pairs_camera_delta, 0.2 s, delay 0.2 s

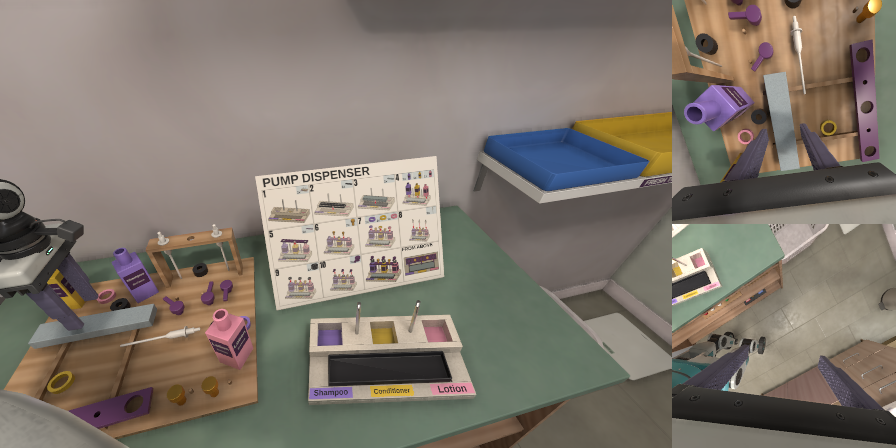R 470 189 68, 0 79 62, 90 27 -34, 128. L -507 169 576, 0 79 61, 23 59 -77, 59. Base. Head 26 38. Camera 577, 0 -79 -62

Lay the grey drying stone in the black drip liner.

R: position x=+0 y=+0 z=+0 | L: position x=+0 y=+4 z=+4 rotation rx=+0.3 ry=-0.2 rz=+0.2 | base forward=+0 left=+0 turn_left=+0.0
